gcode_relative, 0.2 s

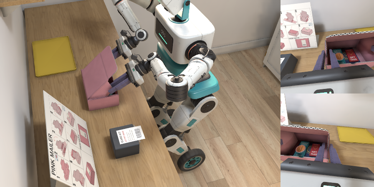R 455 -92 115, 85 -9 -53, -13 -99 -4, 20. L 475 119 116, 85 -9 -52, -8 -100 4, 20. Base. Camera 748 1175 1199, -26 -65 -72, -93 37 1

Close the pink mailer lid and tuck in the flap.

T1 G91 G1 X-10.7 Y0.1 Z9.5 A0.2 B9.2 C0.3 S22.9
T2 G91 G1 X-10.8 Y2.4 Z9.3 A1.8 B9.0 C-0.6 S19.9
